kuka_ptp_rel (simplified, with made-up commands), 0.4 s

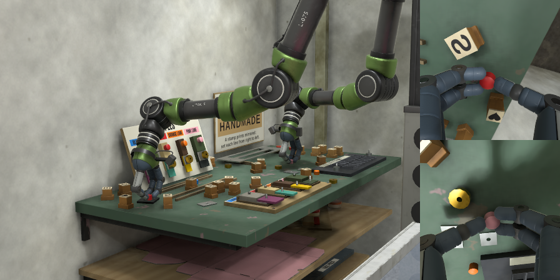R joints 18 3 84 35 -98 73, 458 -287 18, 0 -6 -100, 0 -100 6, 10, tips 0 -13 128, 12 14 130, -12 13 130. L joints 13 17 67 -38 -83 -89, 540 388 26, 1 -4 -100, -17 98 -4, 10, tips 0 13 128, 12 -13 130, -12 -15 130. Torso joints 816. Base. Camera -499 1587 435, 56 -81 -16, -82 -57 -1

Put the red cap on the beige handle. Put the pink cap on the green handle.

R: PTP_REL {A1 -6.50, A2 -7.79, A3 16.18, A4 0.80, A5 1.23, A6 16.18}
R: GRIP(0.0)
L: PTP_REL {A1 -7.02, A2 -13.11, A3 23.05, A4 2.45, A5 -1.47, A6 -15.39}
L: GRIP(0.0)
L: SET_index({index_x 0.0, index_y 1.0, index_z 0.0})
L: SET_middle({middle_x 0.0, middle_y 1.2, middle_z -0.3})
